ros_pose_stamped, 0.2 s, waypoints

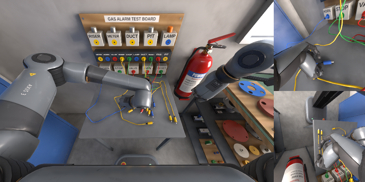R 407 -307 954, 63 -29 -72, -44 63 -64, 6, tips 17 30 108, 25 63 109, 6 44 75, -13 40 67. L 451 51 777, 26 -9 -96, -34 -94 0, 6, tips 17 -30 108, 25 -62 109, 6 -44 75, -13 -40 67. Base. Head 0 50. Camera 127 -1 1285, 65 0 -76, 0 -100 0
right_pose: {position: {x: 0.4069, y: -0.3074, z: 0.9544}, orientation: {x: -0.335, y: 0.865, z: -0.270, w: 0.258}}
right_gripper: {position: 0.0064}
right_thumb: {thumb_x: 0.0172, thumb_y: 0.0303, thumb_z: 0.1077}
right_index: {index_x: 0.0254, index_y: 0.0625, index_z: 0.1092}
right_middle: {middle_x: 0.0056, middle_y: 0.0440, middle_z: 0.0748}
right_ring: {ring_x: -0.0131, ring_y: 0.0400, ring_z: 0.0668}
left_pose: {position: {x: 0.4511, y: 0.0505, z: 0.7775}, orientation: {x: 0.976, y: -0.168, z: 0.135, w: 0.023}}
left_gripper: {position: 0.0062}
left_thumb: {thumb_x: 0.0175, thumb_y: -0.0303, thumb_z: 0.1076}
left_index: {index_x: 0.0253, index_y: -0.0622, index_z: 0.1088}
left_middle: {middle_x: 0.0056, middle_y: -0.0438, middle_z: 0.0749}
left_ring: {ring_x: -0.0131, ring_y: -0.0403, ring_z: 0.0666}
base: {forward: 0.0000, left: 0.0000, turn_left: 0.000}
head: {pan: -0.001, tilt: 0.869}

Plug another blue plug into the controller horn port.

right_pose: {position: {x: 0.4072, y: -0.3067, z: 0.9542}, orientation: {x: -0.337, y: 0.865, z: -0.265, w: 0.260}}
right_gripper: {position: 0.0071}
right_thumb: {thumb_x: 0.0172, thumb_y: 0.0304, thumb_z: 0.1078}
right_index: {index_x: 0.0254, index_y: 0.0632, index_z: 0.1086}
right_middle: {middle_x: 0.0056, middle_y: 0.0438, middle_z: 0.0745}
right_ring: {ring_x: -0.0132, ring_y: 0.0400, ring_z: 0.0665}
left_pose: {position: {x: 0.4532, y: 0.0485, z: 0.7664}, orientation: {x: 0.976, y: -0.166, z: 0.136, w: 0.023}}
left_thumb: {thumb_x: 0.0176, thumb_y: -0.0304, thumb_z: 0.1081}
left_index: {index_x: 0.0252, index_y: -0.0629, index_z: 0.1092}
left_middle: {middle_x: 0.0056, middle_y: -0.0438, middle_z: 0.0739}
left_ring: {ring_x: -0.0131, ring_y: -0.0411, ring_z: 0.0667}
base: {forward: 0.0001, left: 0.0000, turn_left: 0.000}
